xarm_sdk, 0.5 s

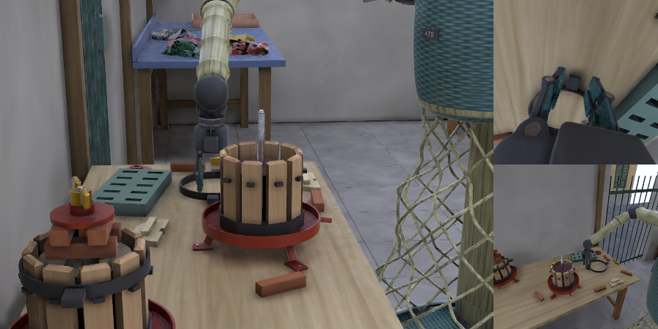R 718 -181 781, 1 -1 -100, 89 -45 1, 46. Base. Camera 1421 1436 1363, -42 -86 -29, -90 44 0
arm.set_servo_cartesian([718.4, -181.2, 780.8, 179.3, 0.1, 63.4])
arm.set_gripper_position(350)
base.move(0.0, 0.0, 0.0)

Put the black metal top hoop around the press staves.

arm.set_servo_cartesian([718.4, -181.6, 761.8, 179.9, 0.2, 63.6])
